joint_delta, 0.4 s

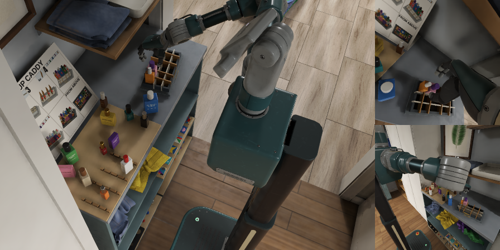R joints 84 84 -111 113 44 -39 59, 482 -365 168, 2 1 -100, 100 -9 2, 50, tips 14 14 124, 24 79 125, 7 80 126, -10 41 62, -22 40 56. Torso joints 868. Base. Camera 42 571 1321, 15 -52 -84, -93 -36 6

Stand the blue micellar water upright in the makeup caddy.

R524445471590396294791501t500500500i500500500m499500499r500500503l500500502 B500500500
